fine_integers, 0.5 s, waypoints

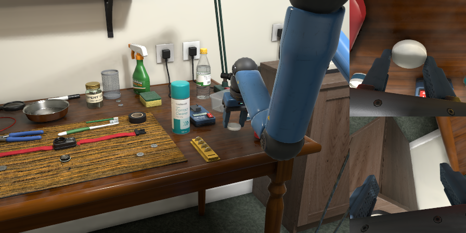R 603 -109 164, 43 -8 -90, 17 98 0, 94. L 534 194 45, 31 1 -95, 4 100 3, 50. Camera -508 591 533, 91 -16 -39, -19 -98 -3
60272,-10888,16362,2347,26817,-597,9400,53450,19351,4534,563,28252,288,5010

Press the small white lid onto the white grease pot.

60342,-10924,16311,2348,26825,-589,9400,61971,12339,6032,2407,28085,1074,4393
